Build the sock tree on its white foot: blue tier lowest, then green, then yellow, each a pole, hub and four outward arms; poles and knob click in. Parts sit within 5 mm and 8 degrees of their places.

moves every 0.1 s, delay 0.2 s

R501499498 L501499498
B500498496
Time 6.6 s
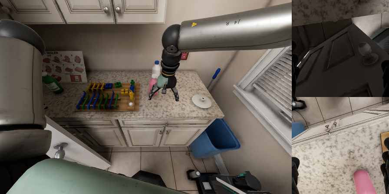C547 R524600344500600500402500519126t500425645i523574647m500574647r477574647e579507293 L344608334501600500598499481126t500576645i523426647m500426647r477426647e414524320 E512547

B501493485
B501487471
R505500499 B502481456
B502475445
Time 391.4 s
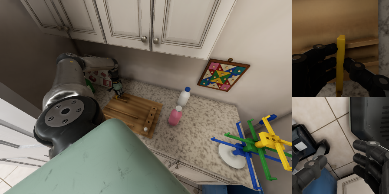C548 R561778176500600500428500570040t500470645i523528646m500528646r477528646e582632175 L440667405497600499421498561006t500512644i523487646m500488646r477490647e415558347 E545548

L549485473513527504500
L548483473508529505500
L546482475504530506500
L547480475501531507500
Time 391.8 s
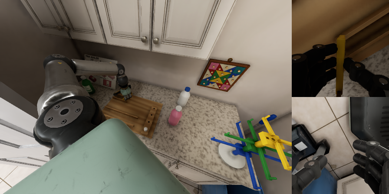C548 R561778176500600500428500570040t500470645i523528646m500528646r477528646e582632176 L458662396495597522445479581006t500512644i523487646m500488646r477490647e408557342 E545548

L545478475500532507500e525493516
L545476476501532507500
L543474477502533507500
L542474477502534508500
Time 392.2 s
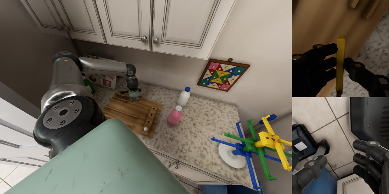C548 R561778176500600500428500570040t500470645i523528646m500528646r477528646e582632175 L480653384499596529496471596006t500512644i523487646m500488646r477490647e416555348 E545548

L540474478502533508500
L539474478502533507500e534483513
L538474479503533507500e535477511
L537474479504533507500i500514493m500513494e535472508
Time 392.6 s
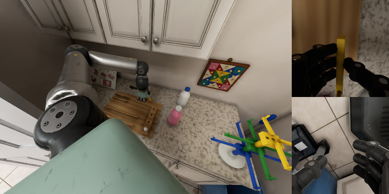C548 R561778176500600500428500570040t500470645i523528646m500528646r477528646e582632175 L499642375503595532546470584006t500512644i523487646m500488646r477490647e427551354 E545548

L535476479504533507500e534472505
L534476480503533508500e533470502
L533477481501531508500e531475501
L532477482500531509500e534476498
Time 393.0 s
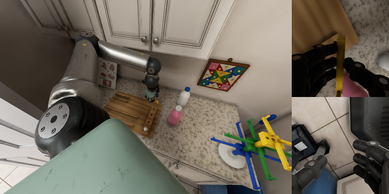C548 R561778176500600500428500570040t500470645i523528646m500528646r477528646e582632175 L515631366510593535584474548006t500512644i523488646m500489646r477490647e442540358 E545548

L531478482499530510500e535471495
L532478481498531510500e534472493
L532478481496531510500
L531480481496532510500
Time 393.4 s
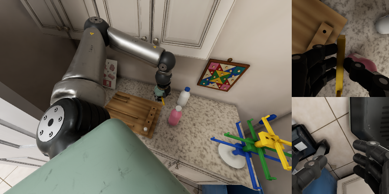C548 R561778176500600500428500570040t500470645i523528646m500528646r477528646e582632175 L529622359512595530599487504006t500512644i523488646m500489646r477490647e456528357 E545548

L530481482496533510500e533481490
L529482482496533509500e534474484
L528482482496533508500e530477484
L528482481497534507500
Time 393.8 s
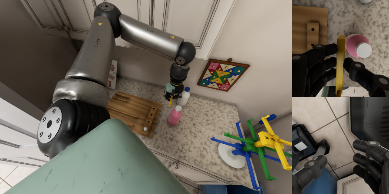C548 R561778176500600500428500570040t500470645i523528646m500528646r477528646e582632176 L543614351509598520591501458006t500512644i523488646m500489646r477490647e470519354 E545548

L527484481497533505500
L526485482498533504500
L524489484499531502500
L520495486499526501500
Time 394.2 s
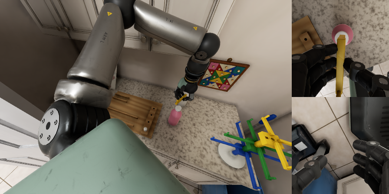C548 R561778176500600500428499570040t500470645i523528646m500528646r477528646e581632176 L555606343506599511559506419006t500512644i523488646m500489646r477490647e482511348 E545548

L513502490500518500500
L507507495500510499500
L501507498500505500500
L499503499
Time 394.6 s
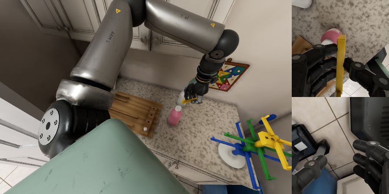C548 R561778176500600500428499570040t500470645i523528646m500528646r477528646e581632176 L564604337507599508524506403006t500512644i523488646m500489646r477490647e489509344 E545548

hold
hold
hold
hold
L497500501
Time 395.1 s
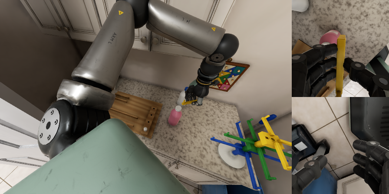C548 R561778176500600500428499570040t500470645i523528646m500528646r477528646e581632176 L565606336507599508519506402006t500512644i523488646m500489646r477490647e491510344 E545548

hold
hold
hold
B500498499
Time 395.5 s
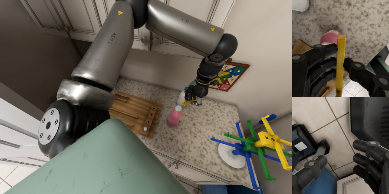C548 R561778176500600500428499570040t500470645i523528646m500528646r477528646e581632176 L565606336507599508519506402006t500512644i523488646m500489646r477490647e490510344 E545548

B503490496
B507476490
B512461484
B514451480
L508499494 B515447478
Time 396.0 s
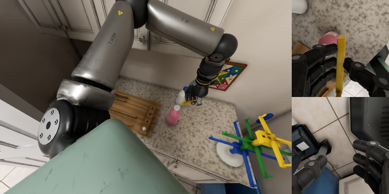C548 R563777175500600500428500570040t500470645i523528646m500528646r477528646e584632174 L566606336508599507519506402006t500512644i523488646m500489646r477490647e493510343 E545548

B514449479
B513456482
B509469487
Lt500477488i500513495 B505482492
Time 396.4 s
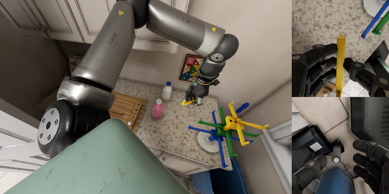C548 R559778177499600500428499570040t500470645i523528646m500528646r477528646e579632176 L565606336507599508519506402006t500512644i523488646m500489646r477490647e488510345 E545548

hold
hold
hold
hold
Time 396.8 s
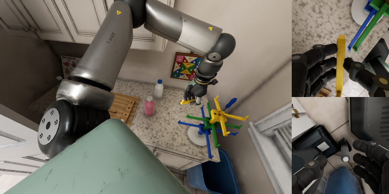C548 R559778177499600501428499570040t500470645i523528646m500528646r477528646e580632177 L563606337507599508519507402006t500512644i523488646m500489646r477490647e487510346 E545548

hold
hold
hold
hold
